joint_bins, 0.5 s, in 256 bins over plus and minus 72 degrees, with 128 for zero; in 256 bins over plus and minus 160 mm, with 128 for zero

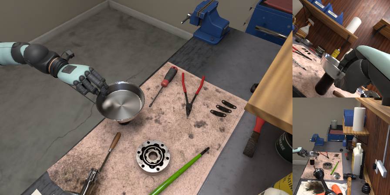R joints -30 -17 123 21 -25 -6, 441 155 110, 67 12 -74, 72 15 68, 21, tips 15 29 124, 22 65 126, 5 65 125, -11 41 63, -27 38 57. Torso joints 521. Base. Camera 821 -86 615, -40 48 -78, 78 62 -1

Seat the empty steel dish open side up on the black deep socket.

142 116 153 102 112 135 156 128 114 128 130 141 128 128 142 128 128 127 128 128 128 128 128 128 128 128
